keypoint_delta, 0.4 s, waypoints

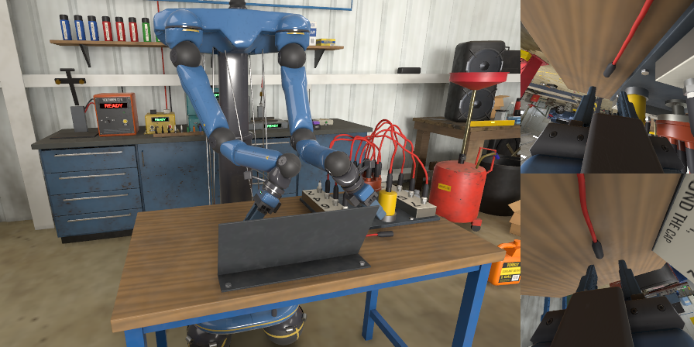R -38 444 889, -55 81 -19, 17 -11 -98, 40. L 372 423 944, 64 76 12, -29 9 95, 40. Base. Camera 515, 0 30 96, 100 0 0

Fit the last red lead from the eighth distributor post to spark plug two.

R498502507479482507489496509 L530522502512485514507495513 B500500500
